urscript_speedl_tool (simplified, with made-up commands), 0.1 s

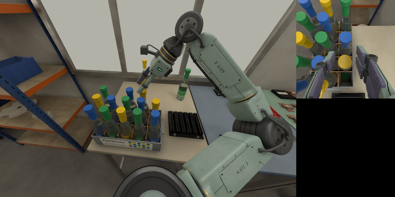R -27 242 347, -57 82 6, 12 1 99, 46. Base. Head 6 42. Camera 506, 0 67 74, 100 0 0

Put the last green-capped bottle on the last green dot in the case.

speedl(in_tool([-0.045, 0.101, -0.097, -0.29, 0.00, 0.41]), a=5)
rq_move(158)
set_base([0.000, 0.000, 0.00])
set_head([0.00, 0.00])
